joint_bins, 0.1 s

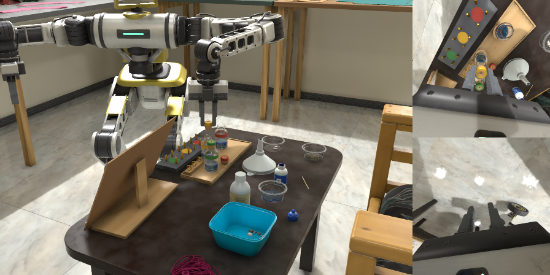R joints 74 77 -63 118 -88 102 -79, 361 -339 173, 0 -1 -100, -86 -51 0, 30. L joints 104 59 -107 105 96 -84 46, 436 283 134, 0 0 -100, -3 100 0, 23. Torso joints 31. Base. Camera 1608 360 586, -92 -7 -39, -7 100 -1

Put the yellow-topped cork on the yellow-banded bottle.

128 128 128 128 128 128 128 70 126 128 128 129 127 130 128 0 128 128 128 128
